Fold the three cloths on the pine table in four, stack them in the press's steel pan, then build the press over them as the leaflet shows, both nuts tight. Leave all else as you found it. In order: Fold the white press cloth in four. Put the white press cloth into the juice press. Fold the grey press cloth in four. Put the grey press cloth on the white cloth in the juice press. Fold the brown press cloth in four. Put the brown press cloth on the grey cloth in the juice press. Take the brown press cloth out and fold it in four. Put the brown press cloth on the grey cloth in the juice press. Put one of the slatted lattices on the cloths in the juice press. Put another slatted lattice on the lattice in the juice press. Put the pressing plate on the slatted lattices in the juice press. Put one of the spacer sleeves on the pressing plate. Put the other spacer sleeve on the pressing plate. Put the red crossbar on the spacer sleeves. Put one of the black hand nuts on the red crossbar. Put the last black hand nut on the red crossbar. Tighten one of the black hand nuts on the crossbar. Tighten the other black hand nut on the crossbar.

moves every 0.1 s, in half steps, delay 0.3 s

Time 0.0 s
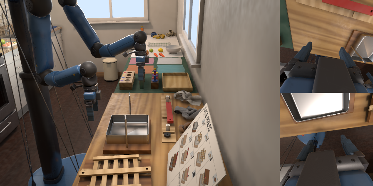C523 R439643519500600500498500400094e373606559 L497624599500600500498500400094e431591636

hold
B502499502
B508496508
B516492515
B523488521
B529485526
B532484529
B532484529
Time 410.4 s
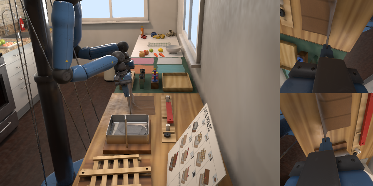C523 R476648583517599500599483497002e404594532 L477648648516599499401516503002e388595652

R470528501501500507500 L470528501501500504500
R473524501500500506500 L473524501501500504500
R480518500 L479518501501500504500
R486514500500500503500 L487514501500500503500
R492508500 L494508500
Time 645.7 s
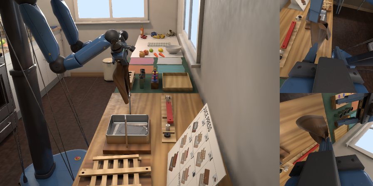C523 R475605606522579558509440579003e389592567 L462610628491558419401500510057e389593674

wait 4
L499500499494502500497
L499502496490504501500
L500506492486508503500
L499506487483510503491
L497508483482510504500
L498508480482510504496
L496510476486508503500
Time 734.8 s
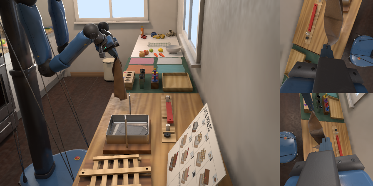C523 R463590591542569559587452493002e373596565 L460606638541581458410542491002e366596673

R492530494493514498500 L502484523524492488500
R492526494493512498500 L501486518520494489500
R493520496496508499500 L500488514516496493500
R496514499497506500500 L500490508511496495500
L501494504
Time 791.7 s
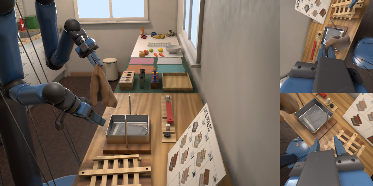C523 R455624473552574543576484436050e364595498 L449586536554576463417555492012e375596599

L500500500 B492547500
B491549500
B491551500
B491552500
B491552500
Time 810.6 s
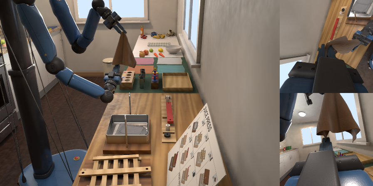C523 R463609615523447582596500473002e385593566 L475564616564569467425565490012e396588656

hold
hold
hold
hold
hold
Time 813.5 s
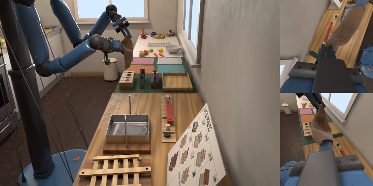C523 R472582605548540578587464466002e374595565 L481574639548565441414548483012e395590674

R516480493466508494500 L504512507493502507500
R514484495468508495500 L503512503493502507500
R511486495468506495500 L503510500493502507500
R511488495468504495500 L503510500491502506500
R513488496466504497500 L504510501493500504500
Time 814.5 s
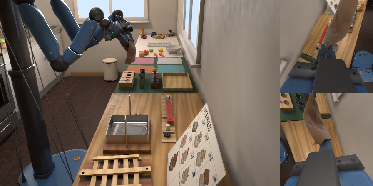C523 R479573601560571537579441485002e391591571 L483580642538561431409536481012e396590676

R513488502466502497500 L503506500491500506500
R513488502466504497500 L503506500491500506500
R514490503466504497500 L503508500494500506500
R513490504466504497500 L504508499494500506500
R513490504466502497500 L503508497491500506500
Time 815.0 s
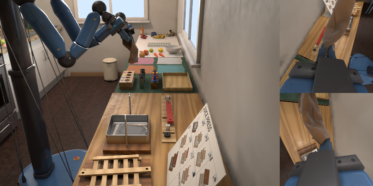C523 R483569601563577508577436504002e399586580 L484583642534557425406528479012e396590678

R513490504466502497500 L501506499491500506500
R513492507466504497500 L503506500493502507500
R513492507468504498500 L503506500493502507500
R513492507470502498500 L500506500493500504500
R510494507475502497500 L500504500494500503500
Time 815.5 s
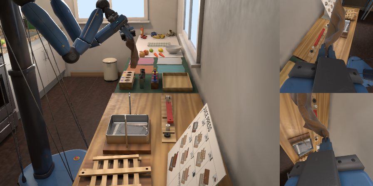C523 R487567602566573482575438522002e402583589 L485585641530554421405521478012e397589678

R506496506480502497500 L501502499496500504500
R504498504484502498500 L501502499497500503500
R503498500492500500500
hold
R500500500
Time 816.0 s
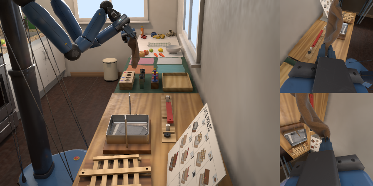C523 R489565604566566464575443534002e402582593 L486586641528551418404516477012e397589679

hold
hold
hold
hold
hold
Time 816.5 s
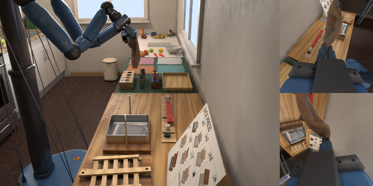C523 R490565604566564462575444536002e402581594 L486587641527550418404515477012e397589679

hold
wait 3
L499500501499500501508
L499500501500500500517
L498502507500500500500
L497504511499500501527
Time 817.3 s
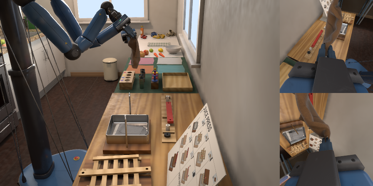C523 R490565604566564462575444536002e402581594 L486587641527550418404515477012e397589679

L494510523494500503500
L491516534489502503506
L489526546484504504500
L488536554483502505506
L489542544483502505500
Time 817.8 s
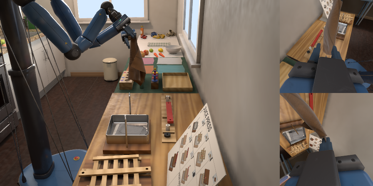C523 R490565604566564462575444536002e402581594 L485588644527549417404514477039e397590680

L492544530484504504500
L495548518486506503500
L496552510489506503505
L497558506489506503500
L497560506489506503500
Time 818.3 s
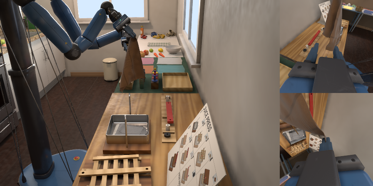C523 R490565604566564462575444536002e402582594 L482598656522536409403506478052e394590684

L497558506489504503500
L497554503490504501503
L499546501493504501500
L499532501496502501500
L500516500
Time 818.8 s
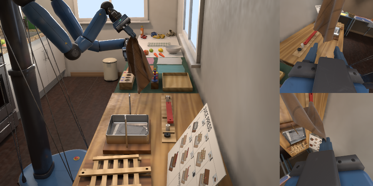C523 R490565604566564462575444536002e402581594 L481616658516524404401501484060e399588687

L499506499500500500500
hold
hold
hold
hold
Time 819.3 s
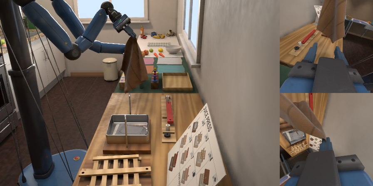C523 R490565604566564462575444536002e402581594 L481622658515521403401500485060e401587688

hold
hold
hold
hold
hold
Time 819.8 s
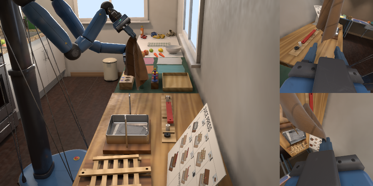C523 R490565604566564462575444536002e402581594 L481622658515521403401500485060e401587688

hold
hold
hold
hold
hold
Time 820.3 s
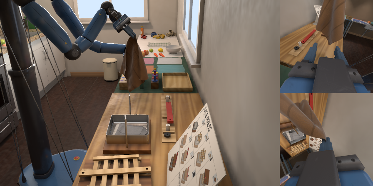C523 R490565604566564462575444536002e402581594 L481622658515521403401500485060e401587688

hold
hold
hold
hold
hold
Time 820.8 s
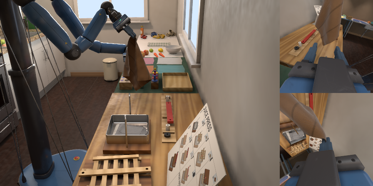C523 R490565604566564462575444536002e402581594 L481622658515521403401500485060e401587688

hold
hold
hold
hold
hold
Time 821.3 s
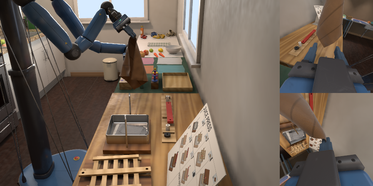C523 R490565604566564462575444536002e402581594 L481622658515521403401500485060e401587688

hold
hold
hold
hold
hold
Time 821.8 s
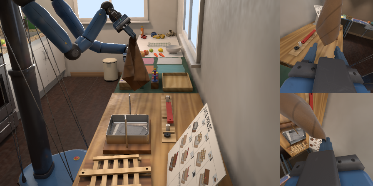C523 R490565604566564462575444536002e402581594 L481622658515521403401500485060e401587688

hold
hold
hold
hold
hold
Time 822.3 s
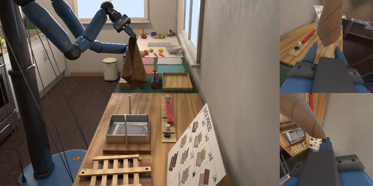C523 R490565604566564462575444536002e402581594 L481622658515521403401500485060e401587688

hold
hold
hold
hold
hold
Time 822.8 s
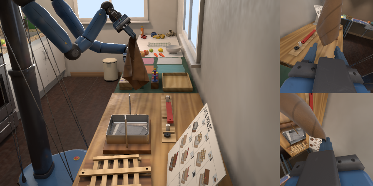C523 R490565604566564462575444536002e402581594 L481622658515521403401500485060e401587688

hold
hold
hold
hold
hold
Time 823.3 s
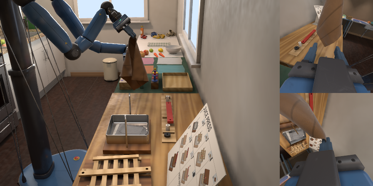C523 R490565604566564462575444536002e402581594 L481622658515521403401500485060e401587688

hold
hold
hold
hold
hold
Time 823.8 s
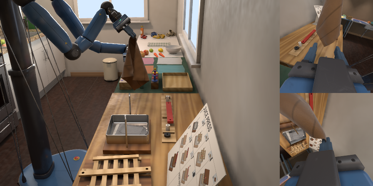C523 R490565604566564462575444536002e402581594 L481622658515521403401500485060e401587688

hold
hold
hold
hold
hold
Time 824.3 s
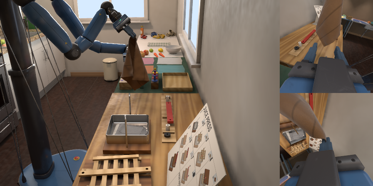C523 R490565604566564462575444536002e402581594 L481622658515521403401500485060e401587688

hold
hold
hold
hold
hold
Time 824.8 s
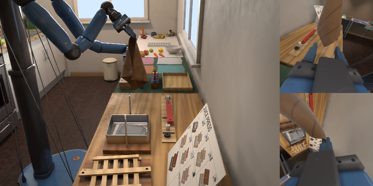C523 R490565604566564462575444536002e402581594 L481622658515521403401500485060e401587688

hold
hold
hold
hold
hold
hold
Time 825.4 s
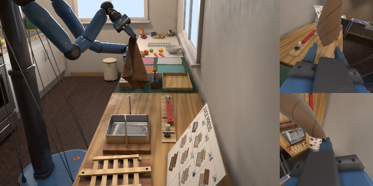C523 R490565604566564462575444536002e402581594 L481622658515521403401500485060e401587688

hold
hold
hold
hold
hold
hold
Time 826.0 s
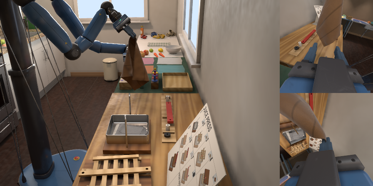C523 R490565604566564462575444536002e402581594 L481622658515521403401500485060e401587688

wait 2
R496498499500494500500 L500498500
R493498498500488500500 L500498500500502500497
R492500500500484500500 L499498499500504500500
R492500500500480500500 L499498499500504500500
R489500500500476500500 L500498500500504500500
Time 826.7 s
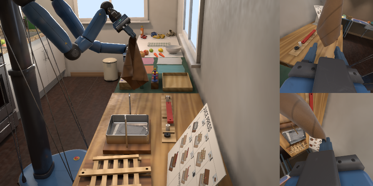C523 R490565604567564463574444537002e402582593 L481622658515521403401500485060e401587688

R486498500500474500500 L500498500
R487498501500474500500 L499498499500504500500
R489500500500474500500 L499498499500504500496
R489500500500474500500 L499496499500504500500
R487498501500474500500 L500496497500504500500
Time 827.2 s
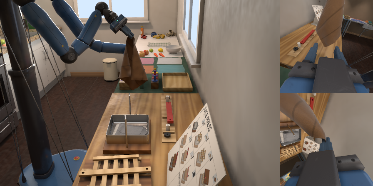C523 R486565604574564479564444553002e397586587 L481621658511521403401500489057e403585688

R486500500500474500500 L501498499500504500500
R487500501500474500500 L500498500500504500497
R489500500500474500500 L499498499500504500500
R487498501500474500500 L499496496501504501500
R487500501500474500500 L500496494501504501500
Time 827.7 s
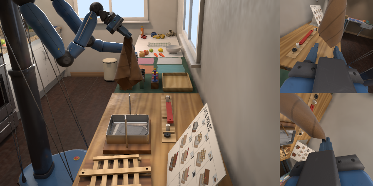C523 R483565604576564498549445567002e392589582 L481621657507521402400500493049e406584689

R489500500500476500500 L500496492500506500497
R489498500501474499500 L499496487
R489500500500474500500 L500496486500504500500
R487500498500474500500 L499498484500504500500
R486500500500474500500 L500496483500504500497
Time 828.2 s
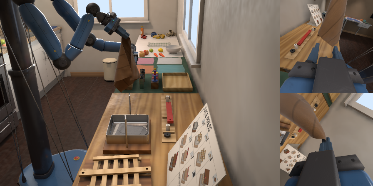C523 R480565604575564514533445576002e391590578 L481620656503521402400500497047e408583689

R487500501500474500500 L499498482500506500500
R487498501500474500500 L499496482500506500500
R487500501500474500500 L500496483500504500500
R489500500500474500500 L500496483500504500500
R489500500500474500500 L499496482500504500500
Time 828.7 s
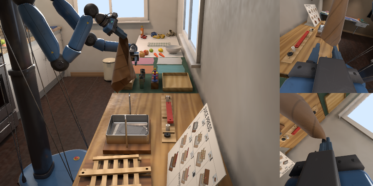C523 R477565604569564533513445582002e389591573 L481619652499521402400500501044e409582687

R486498500500474500500 L499496482500504500497
R486500500500474500500 L499498482500504500500
R487500501500474500500 L498498480500506500496
R487500501500474500500 L498496480
R489498500500474500500 L498496480500504500500
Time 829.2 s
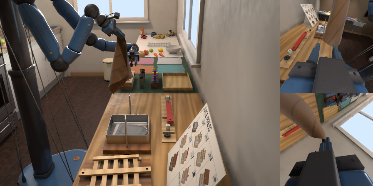C523 R473565605558564550490445583002e391591569 L481618646494521402400500506044e411582685

R489498500500474500500 L496498479500504500500
R487500501501474501500 L496498479499506499500
R487500501501474501500 L496498479
R489500500500476500500 L499496479500504500497
R489500500500478500500 L499498479501504501500
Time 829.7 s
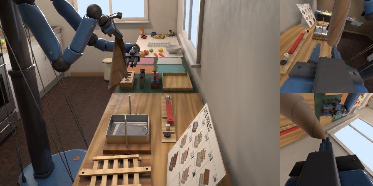C523 R470565605545564562471445578002e394590567 L481618641490521403400500510040e411582683

R489498500500480500500 L499498482500504500500
R492498500500484500500 L497498486
R494500500500488500500 L497498489500502500500
R497500500
hold
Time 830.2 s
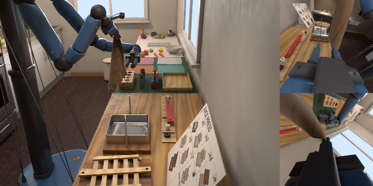C523 R467565605529564571454444569002e398588565 L480617635486521403401500514036e413581681

hold
hold
hold
hold
hold
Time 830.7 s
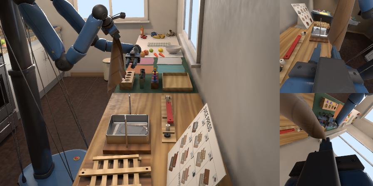C523 R466565605526564572452444567002e399588564 L480617634485521403401500515037e413581680

hold
hold
hold
hold
hold
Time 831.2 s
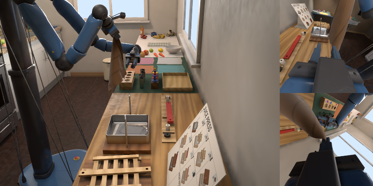C523 R466565605526564572452444568002e399588564 L480617634485521403401500515037e413581680

hold
hold
hold
hold
hold
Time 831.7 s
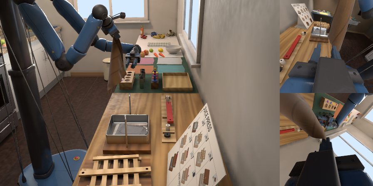C523 R466565605526564572452444568002e399588564 L480617634485521403401500515037e413581680

hold
hold
hold
hold
hold
hold
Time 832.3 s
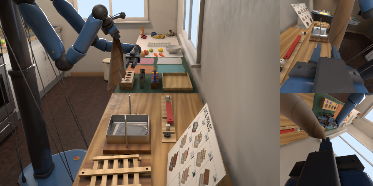C523 R466565605526564572452444568002e399588564 L480617634485521403401500515037e413581680

hold
hold
hold
hold
L499500487500502500497
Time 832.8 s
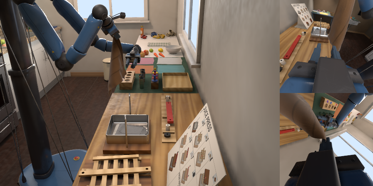C523 R466565605526564572452444568002e399588564 L480617634485521403401500515037e413581680

L496500473497504500494
L496498462496506501500
L497498453496506501495
L494498448494506500500
L492500446493506501500
L495500449496506501500
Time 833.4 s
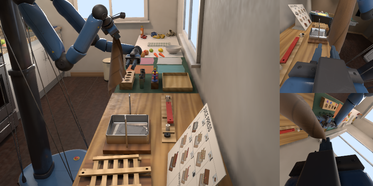C523 R466565605527564572452444568002e399588564 L480617627482519403402500518026e415580678

L495500455497504500500
L494500462
L495500466500500500497
L495500469
L495500472
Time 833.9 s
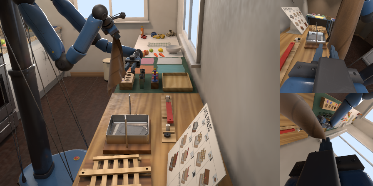C523 R466565605526564572452444568002e399588564 L478617612477514404403500523026e418578672

L496500476
L495500480
L495502483
L496502484
L495500483
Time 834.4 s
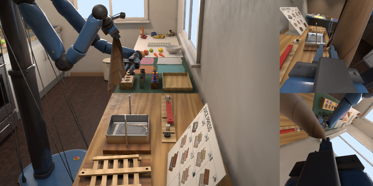C523 R466565605526564572452444568002e399588564 L477617605477514404403500523023e417578668

L493500481
L493500484
L496500487
L496500490
L496498493
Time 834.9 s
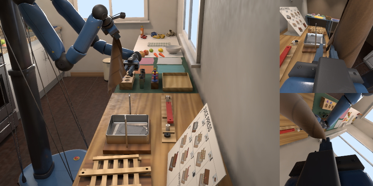C523 R466565605526564572452444568002e399588564 L476618601477514404403500523023e416579667

hold
hold
L500500500
hold
hold
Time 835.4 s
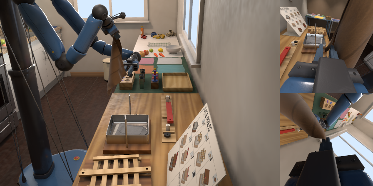C523 R466565605526564572452444568002e399588564 L475618599477514404403500523023e415580666

hold
hold
hold
hold
hold
